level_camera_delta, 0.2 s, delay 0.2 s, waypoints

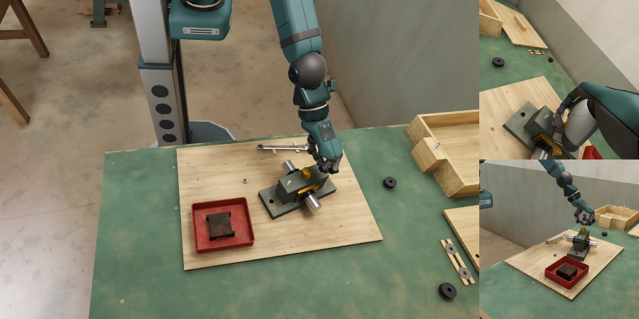R 231 597 408, 0 100 0, 47 1 -88, 2, tips 18 34 106, 18 58 108, 7 45 63. Base. Camera 725, 5 82 57, 100 -7 0

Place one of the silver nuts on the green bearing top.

R510513499499500499498t500507497i501492496m500500500 B501500500
